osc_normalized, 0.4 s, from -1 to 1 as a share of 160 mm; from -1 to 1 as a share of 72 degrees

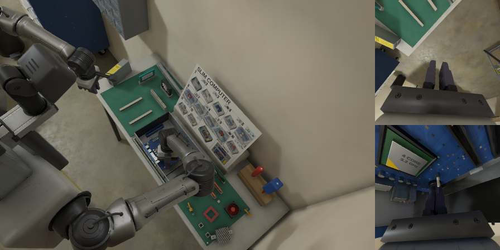R 420 -164 38, -38 -31 -87, 65 -76 -1, 0. L 391 231 325, 0 0 -100, -91 -41 0, 12. Base. Camera 136 -412 1254, 38 23 -90, 65 -76 8

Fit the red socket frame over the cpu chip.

[0.006, 0.002, 0.161, 0.000, 0.000, 0.000, 0.89, 0.000, 0.000, 0.000, 0.000, 0.000, 0.000, 0.75, 0.000, 0.000, 0.000]
